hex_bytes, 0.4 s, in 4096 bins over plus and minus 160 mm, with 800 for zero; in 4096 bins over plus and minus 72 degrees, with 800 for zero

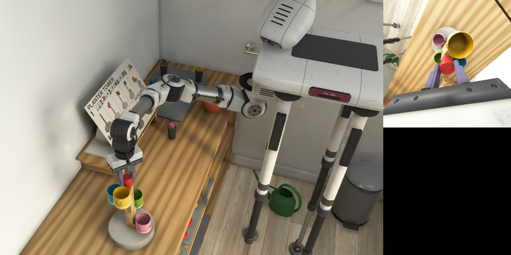R -185 1076 962, 0 100 0, -84 0 -54, 33. Base. Camera 2164, 2 66 75, 100 -4 0

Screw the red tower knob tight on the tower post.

8008008008017FFA51FF2800800800
